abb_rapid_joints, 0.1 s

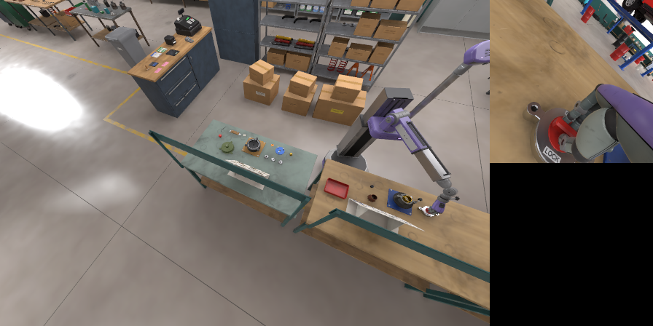R joints -25 81 242 -27 -53 47, 807 297 45, -1 0 -100, 98 -20 0, 12, tips 15 33 123, 24 61 123, 6 60 123, -9 31 78, -18 32 70. Torso joints 711. Base. Camera 1362 -1116 1626, -45 -16 -88, -17 98 -9
MoveAbsJ [-25.2,80.9,241.7,-26.5,-53.1,47.3], vmax, fine, tool0;
g_MoveTo 12.5;
Set_thumb [15.4,33.0,122.5];
Set_index [24.1,60.6,122.5];
Set_middle [6.2,60.4,122.8];
Set_ring [-8.5,31.4,78.4];
Set_little [-18.1,32.1,70.3];
Set_torso [710.6];
Set_base [0.0,0.0,0.0];

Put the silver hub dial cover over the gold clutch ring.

g_MoveTo 0.0;
Set_thumb [15.3,36.3,121.2];
Set_index [23.5,58.9,122.1];
Set_middle [6.2,57.1,122.8];
Set_ring [-8.5,31.1,77.6];
Set_little [-17.8,32.5,71.1];
Set_base [0.0,-0.1,0.0];
